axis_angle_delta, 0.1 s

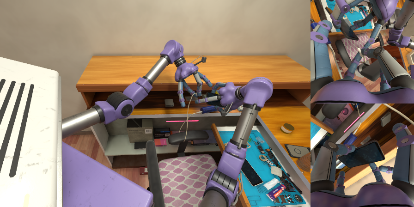R 731 -264 311, 47 42 -78, 62 47 63, 67, tips 0 -43 177, 116 0 176, 2 44 178, -115 0 177. L 673 -161 358, -26 -70 -66, -32 -58 75, 1, tips 0 9 177, 115 0 177, 0 -11 178, -116 0 177. Camera 53 -191 852, 64 29 -71, 44 -90 2

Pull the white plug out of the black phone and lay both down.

right position: 0.0 -0.6 -0.8; rotation: -0.95 0.31 0.00 1.3; gripper: 5.2; thumb: 0.0 3.3 -1.7; index: 0.0 0.0 0.0; middle: -0.3 -4.9 -2.9; ring: -0.1 0.0 0.0
left position: 0.0 0.0 0.0; gripper: 0.0; thumb: 0.0 -3.0 -2.4; index: 0.0 0.0 0.0; middle: 0.0 4.6 -4.3; ring: 0.0 0.0 0.0
